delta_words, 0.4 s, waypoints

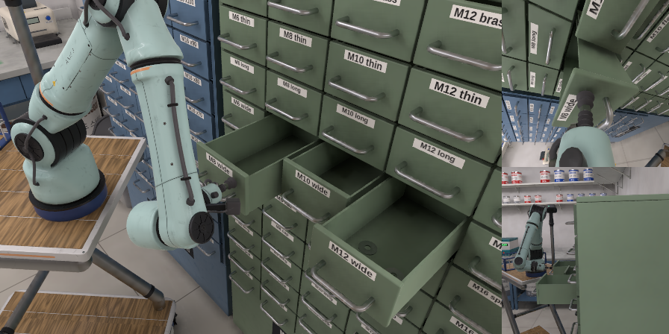R -38 505 637, 59 17 79, 38 81 -46, 40. Camera 580, 0 59 81, 100 0 0

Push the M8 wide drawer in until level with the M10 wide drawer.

R right 31 down 1 away 27
